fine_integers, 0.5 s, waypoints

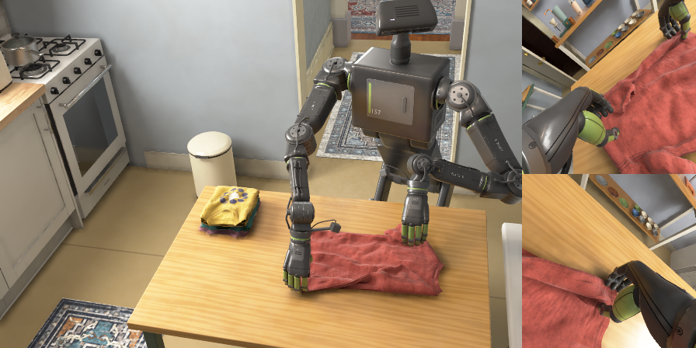R 650 -32 21, -20 -6 -98, 94 27 -21, 35, tips 15 22 124, 21 72 126, 4 72 125, -12 73 122, -28 74 109. L 415 198 102, -1 -1 -100, -96 -27 1, 30, tips 15 -24 125, 21 -69 125, 4 -69 125, -13 -70 121, -27 -72 109. Base. Camera 1804 674 1352, -67 -48 -56, -53 84 -9
65005,-3153,2115,-18126,-23958,2603,3512,1459,2171,12410,2141,7182,12553,392,7183,12528,-1232,7254,12182,-2761,7432,10900,41499,19796,10221,24958,-18915,-16,2998,1500,-2433,12460,2063,-6929,12523,379,-6932,12529,-1256,-6989,12150,-2718,-7191,10925,0,0,0

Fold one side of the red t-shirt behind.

68145,-2438,1689,-18696,-24753,988,3610,1470,2158,12412,2141,7273,12557,389,7229,12544,-1229,7261,12179,-2758,7449,10900,41500,19782,10247,24958,-18919,-18,3004,1508,-2463,12416,2060,-6935,12521,369,-6909,12507,-1258,-6976,12117,-2736,-7120,10923,-5,14,-2
